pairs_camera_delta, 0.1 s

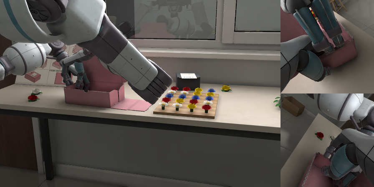R -313 -50 1478, -8 93 36, -92 -21 33, 25, tips 22 35 153, 30 83 155, 6 78 153. L -319 -10 1566, 2 96 30, -95 -8 31, 9, tips 22 -53 151, 29 -77 154, 6 -87 153. Base. Camera 1199, -2 -96 -28

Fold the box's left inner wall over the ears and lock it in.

R: position x=+5 y=+9 z=+1 rotation rx=-2.3 ry=+0.8 rz=-2.6 grip=+3 thumb thumb_x=+0 thumb_y=+0 thumb_z=+0 index index_x=+0 index_y=-11 index_z=-2 middle middle_x=-1 middle_y=+18 middle_z=+8 | L: position x=+1 y=+4 z=+3 rotation rx=-0.3 ry=+0.2 rz=+0.4 grip=-8 thumb thumb_x=+4 thumb_y=-24 thumb_z=-11 index index_x=+0 index_y=+20 index_z=-7 middle middle_x=+0 middle_y=+5 middle_z=-1 | base forward=+0 left=+0 turn_left=+0.0
